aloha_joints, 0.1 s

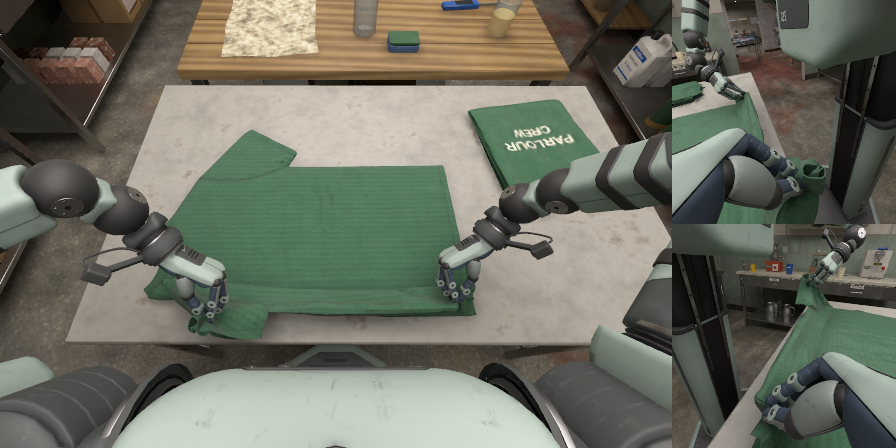R joints 122 37 5 112 0 -56 -90, 266 -223 73, -71 0 -71, 4 100 -4, 0, tips 12 28 105, 18 40 105, 4 42 106, -11 39 102. L joints 108 74 64 131 61 -44 -97, 220 205 140, -64 1 -77, -7 99 7, 0, tips 13 -32 105, 18 -43 106, 3 -41 106, -10 -39 103. Torso joints 748. Base. Head 0 62. Camera 118 0 642, 47 0 -88, 0 -100 0
[1.892, 1.284, 1.110, 2.291, 1.067, -0.768, -1.695, 0.00, 0.013, -0.032, 0.105, 0.018, -0.043, 0.106, 0.003, -0.041, 0.106, -0.010, -0.039, 0.103, 2.128, 0.644, 0.079, 1.949, -0.006, -0.970, -1.578, 0.00, 0.012, 0.028, 0.105, 0.018, 0.040, 0.105, 0.004, 0.042, 0.106, -0.011, 0.039, 0.102, 0.748, 0.000, 0.000, 0.000, -0.002, 1.082]

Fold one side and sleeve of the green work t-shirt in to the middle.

[1.887, 1.334, 1.096, 2.360, 1.055, -0.710, -1.694, 0.00, 0.018, -0.072, 0.079, 0.014, -0.019, 0.092, 0.004, -0.029, 0.099, -0.010, -0.039, 0.102, 2.158, 0.645, 0.054, 1.995, -0.002, -0.924, -1.598, 0.00, 0.019, 0.068, 0.081, 0.014, 0.017, 0.091, 0.004, 0.030, 0.098, -0.010, 0.038, 0.103, 0.748, 0.000, 0.000, 0.000, -0.002, 1.080]
